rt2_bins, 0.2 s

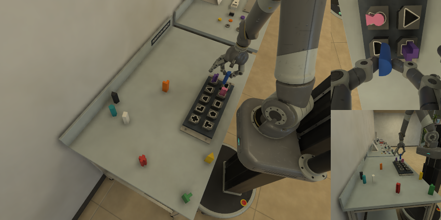R 173 -376 160, 1 0 -100, 93 -37 0, 16, tips 0 -21 175, 30 95 176, 0 18 177, -30 94 176. Base. Camera 417 410 927, 7 -52 -85, -98 -19 3

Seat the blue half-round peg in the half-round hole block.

0 116 125 114 130 128 139 253 128 128 128 128 128 128 128 128 128 128 128 128 128 128 128
